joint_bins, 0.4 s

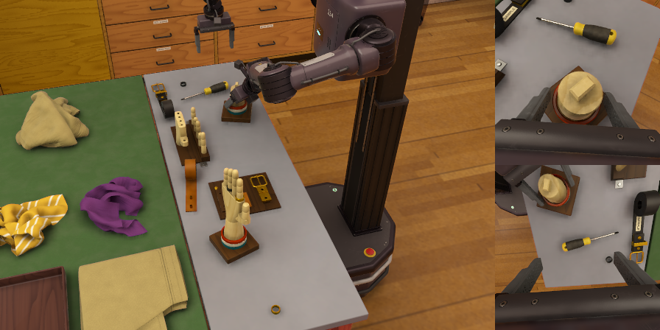R joints 136 58 -137 117 -75 17 51, 424 -302 223, 0 0 -100, 100 1 0, 110. L joints 81 6 -116 101 -27 -29 -75, 375 -182 61, 26 -56 -79, -91 -42 0, 81. Torso joints 741. Camera 809 1482 1295, -20 -71 -67, -96 27 1

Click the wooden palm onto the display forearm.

126 125 129 127 130 128 130 255 129 129 129 130 127 128 129 221 128
